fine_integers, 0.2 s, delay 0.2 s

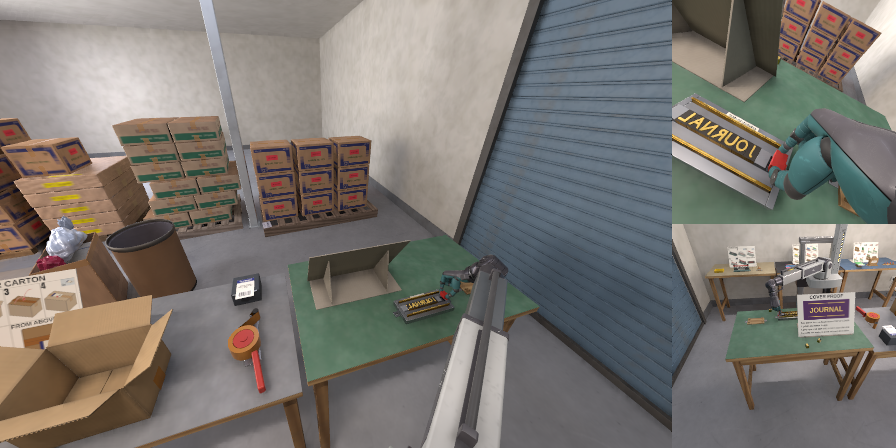R 557 -474 61, -9 25 -96, 100 1 -9, 5, tips 16 28 122, 16 64 122, 7 33 70, -8 28 65, -17 31 56. Base. Camera 40 145 786, 83 -23 -51, -27 -96 0
55742,-47391,6141,-20435,-20467,-1610,483,1564,2833,12152,1630,6363,12238,709,3268,6987,-804,2846,6460,-1702,3054,5624,0,0,0

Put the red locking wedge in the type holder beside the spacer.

55800,-47281,6016,-20431,-20469,-1610,0,1728,4105,11765,1754,5062,11941,704,3226,6994,-825,2860,6370,-1655,3052,5677,18,23,0
